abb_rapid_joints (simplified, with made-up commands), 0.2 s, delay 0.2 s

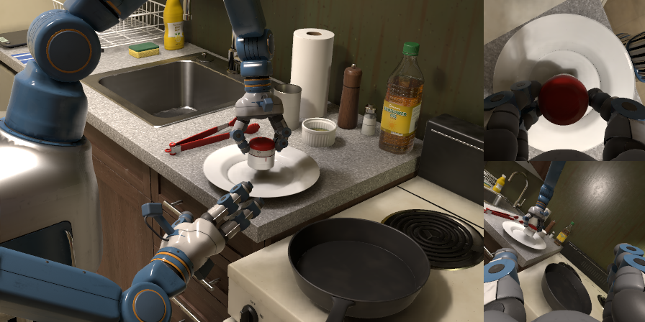R joints 11 95 42 74 32 61 -77, 403 230 180, -42 89 18, 78 26 57, 115, tips 0 -72 116, 15 71 117, -15 71 117. L joints 75 29 -15 107 40 39 -54, 117 579 87, 30 -13 -94, -39 -92 1, 52, tips 0 38 115, 16 -36 117, -15 -37 117. Torso joints 336. Camera 1041 -255 683, -68 57 -46, 63 77 3
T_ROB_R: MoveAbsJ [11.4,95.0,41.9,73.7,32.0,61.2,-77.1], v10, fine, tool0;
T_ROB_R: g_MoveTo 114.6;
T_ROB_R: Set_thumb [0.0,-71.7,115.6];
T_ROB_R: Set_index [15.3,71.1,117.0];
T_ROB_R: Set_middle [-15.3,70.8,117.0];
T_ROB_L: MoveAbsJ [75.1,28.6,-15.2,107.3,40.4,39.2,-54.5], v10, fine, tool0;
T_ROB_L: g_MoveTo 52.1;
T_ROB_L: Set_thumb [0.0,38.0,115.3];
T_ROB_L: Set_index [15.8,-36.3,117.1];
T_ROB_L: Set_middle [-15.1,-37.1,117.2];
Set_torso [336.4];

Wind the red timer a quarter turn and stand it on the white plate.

T_ROB_R: g_MoveTo 114.2;
T_ROB_R: Set_thumb [0.0,-71.9,115.5];
T_ROB_R: Set_index [15.3,71.0,117.0];
T_ROB_R: Set_middle [-15.3,70.1,116.8];
T_ROB_L: MoveAbsJ [76.1,31.0,-14.1,106.6,41.9,37.8,-56.0], v80, fine, tool0;
T_ROB_L: g_MoveTo 37.6;
T_ROB_L: Set_thumb [0.0,14.4,105.6];
T_ROB_L: Set_index [12.9,-15.4,110.1];
T_ROB_L: Set_middle [-9.8,-15.1,108.4];
